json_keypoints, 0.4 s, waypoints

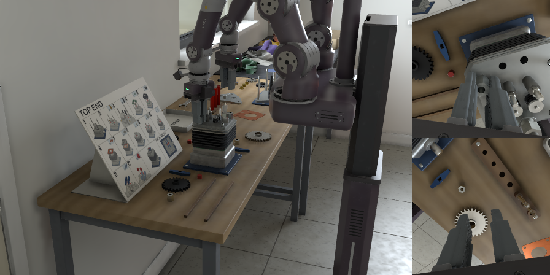R 362 -157 221, 0 0 -100, 87 -50 0, 27. L 379 99 172, 0 0 -100, -46 -89 0, 16. Base. Camera -159 1514 694, 32 -88 -36, -94 -34 0
{"right": {"points": [362.9, -156.7, 340.6, 342.1, -145.1, 220.7, 382.7, -168.4, 220.5]}, "left": {"points": [379.2, 98.8, 292.2, 370.4, 82.9, 172.2, 387.0, 114.6, 172.1]}, "base": [0.0, 0.0, 0.000]}

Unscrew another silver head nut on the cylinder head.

{"right": {"points": [363.6, -157.1, 340.2, 342.8, -145.5, 220.3, 383.4, -168.8, 220.2]}, "left": {"points": [381.3, 97.7, 290.7, 358.9, 83.3, 170.9, 400.9, 111.8, 170.4]}, "base": [-0.1, 0.0, 0.000]}
